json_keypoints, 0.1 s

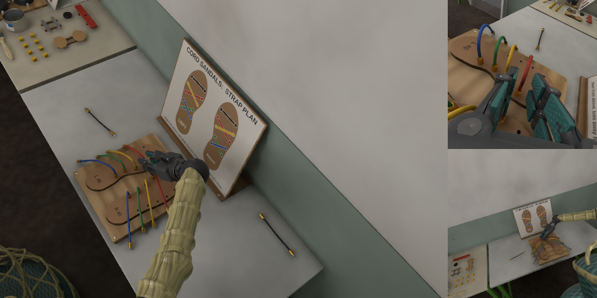R 715 -39 86, -28 78 -55, 94 34 0, 25. Base. Camera 457 -715 1206, 37 43 -82, 83 -55 8
{"arm": {"points": [749.4, -132.4, 152.9, 694.4, -46.2, 86.2, 736.2, -30.9, 86.4]}, "base": [0.0, 0.0, 0.000]}

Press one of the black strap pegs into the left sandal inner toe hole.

{"arm": {"points": [752.2, -135.8, 194.1, 699.8, -54.9, 119.2, 741.7, -39.8, 119.3]}}
